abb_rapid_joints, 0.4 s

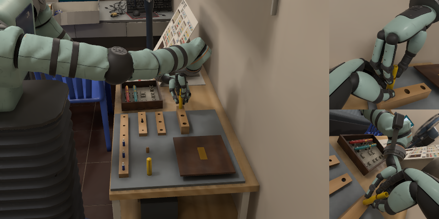R joints 79 16 -64 44 128 -79 -44, 554 43 96, 0 -2 -100, -17 99 -2, 9, tips 13 27 104, 20 49 106, 6 49 105. L joints 27 14 -13 88 66 -58 48, 552 49 66, 0 -82 -58, -100 1 0, 9, tips 13 -29 105, 20 -51 105, 6 -49 106. Torso joints 285. Base. Camera 392 -1082 661, 8 87 -48, 100 -9 0
T_ROB_R: MoveAbsJ [79.4,15.8,-64.1,43.8,128.5,-79.4,-43.7], vmax, fine, tool0;
T_ROB_R: g_MoveTo 8.9;
T_ROB_R: Set_thumb [12.8,27.4,104.3];
T_ROB_R: Set_index [20.0,49.2,105.8];
T_ROB_R: Set_middle [5.5,48.7,105.2];
T_ROB_L: MoveAbsJ [27.2,14.0,-13.4,87.7,66.2,-57.8,47.7], vmax, fine, tool0;
T_ROB_L: g_MoveTo 8.8;
T_ROB_L: Set_thumb [12.6,-28.8,104.9];
T_ROB_L: Set_index [19.8,-50.8,105.5];
T_ROB_L: Set_middle [5.9,-49.4,105.8];
Set_torso [285.4];
Set_base [0.0,0.0,0.0];

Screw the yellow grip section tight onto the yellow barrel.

T_ROB_R: MoveAbsJ [84.3,29.2,-84.1,74.9,92.3,-46.2,22.8], vmax, fine, tool0;
T_ROB_R: g_MoveTo 0.0;
T_ROB_R: Set_thumb [14.1,36.1,101.6];
T_ROB_R: Set_index [19.3,43.2,104.0];
T_ROB_R: Set_middle [4.6,43.7,103.6];
T_ROB_L: MoveAbsJ [27.3,13.8,-13.5,87.3,66.3,-57.6,47.4], vmax, fine, tool0;
T_ROB_L: g_MoveTo 0.0;
T_ROB_L: Set_thumb [14.6,-45.6,98.0];
T_ROB_L: Set_index [18.4,-43.9,102.3];
T_ROB_L: Set_middle [4.7,-41.3,101.6];
